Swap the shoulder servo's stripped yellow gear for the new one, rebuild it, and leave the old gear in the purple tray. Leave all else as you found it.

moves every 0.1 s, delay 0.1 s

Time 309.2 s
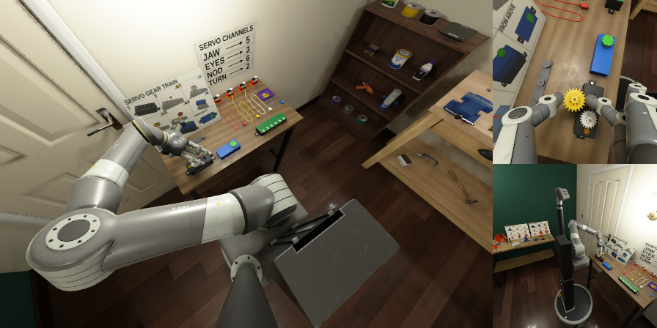C563 R434675366536587533571497430038t500467675i530603674m500529677r470595676e432577254

R509516481499511499500
R504515492499506499500
R501510498499503500500
R500505499
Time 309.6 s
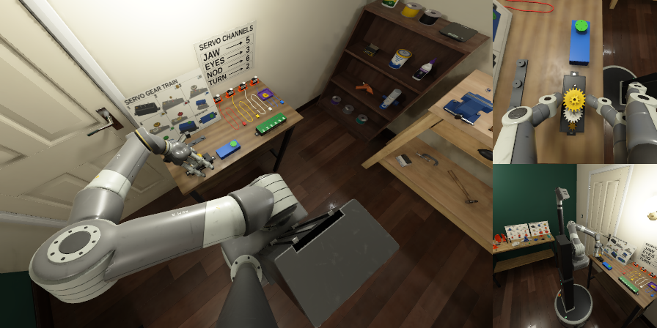C563 R438681357542587526558496419038t500467675i530603674m500529677r470595676e431580252

hold
R501500500500500500500
hold
hold
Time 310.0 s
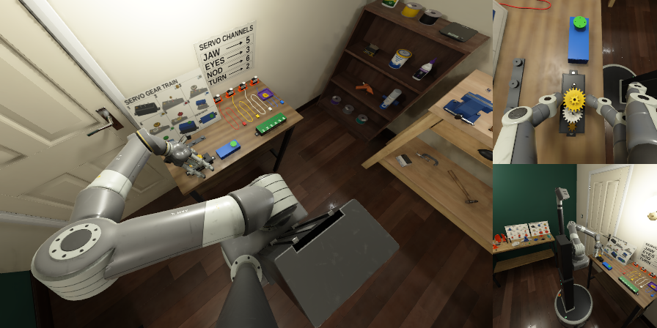C563 R438682356542587525557496418038t500467675i530603674m500529677r470595676e431580252

R500500500
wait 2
R500501501
R500503501
R500504501500500501500
R500503500
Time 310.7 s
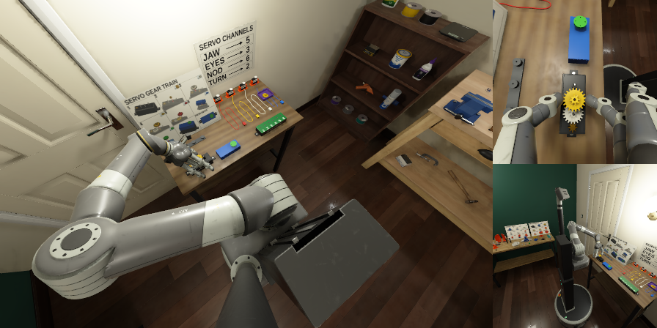C563 R438683357542587525557496418038t500467675i530603674m500529677r470595676e431581252

R500503500
R500504500
hold
hold
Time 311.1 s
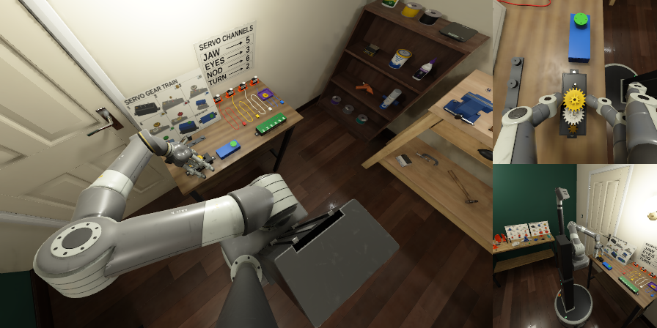C563 R438684357541588525557497418038t500467675i530603674m500529677r470595676e430581253

hold
R500502500
R500505500
R500505500
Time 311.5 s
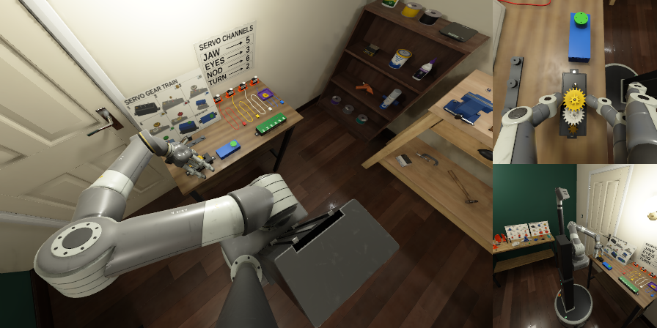C563 R438685357541588525557497418038t500467675i530603674m500529677r470595676e430581253

R500504500
R500503501500504500500
R500502501500506500500
R500502501500504500500
